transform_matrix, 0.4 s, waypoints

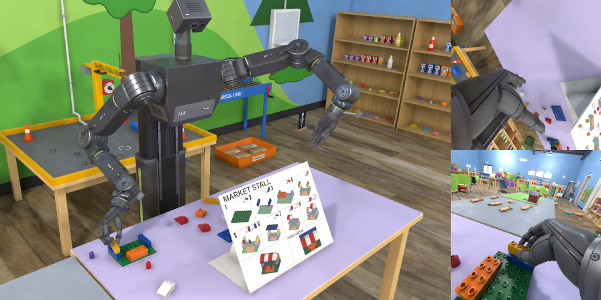R 263 -447 55, 56 -17 -81, 0 -98 21, 9, tips 14 29 103, 20 51 105, 3 50 104, -8 34 50, -16 29 50. L 496 310 301, 2 -80 -60, 53 -50 69, 81, tips 13 10 103, 18 -89 104, 3 -90 105, -11 -90 102, -24 -88 86. Base. Camera 1355 -1003 865, -67 64 -37, 68 73 3
right matrix: 0.831 0.005 0.556 0.263 0.120 -0.978 -0.172 -0.447 0.543 0.210 -0.813 0.055; gripper: 0.009; thumb: 0.014 0.029 0.103; index: 0.020 0.051 0.105; middle: 0.003 0.050 0.104; ring: -0.008 0.034 0.050; little: -0.016 0.029 0.050
left matrix: 0.850 0.526 0.020 0.496 0.328 -0.500 -0.802 0.310 -0.412 0.688 -0.598 0.301; gripper: 0.081; thumb: 0.013 0.010 0.103; index: 0.018 -0.089 0.104; middle: 0.003 -0.090 0.105; ring: -0.011 -0.090 0.102; little: -0.024 -0.088 0.086
base: 0.000 0.000 0.000

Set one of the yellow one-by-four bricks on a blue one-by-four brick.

right matrix: 0.756 0.102 0.646 0.262 0.232 -0.965 -0.120 -0.447 0.612 0.241 -0.754 0.052; gripper: 0.000; thumb: 0.016 0.052 0.093; index: 0.018 0.038 0.100; middle: 0.004 0.037 0.098; little: -0.015 0.029 0.051
left matrix: 0.853 0.522 0.016 0.496 0.321 -0.499 -0.805 0.310 -0.412 0.692 -0.593 0.301; middle: 0.003 -0.089 0.105
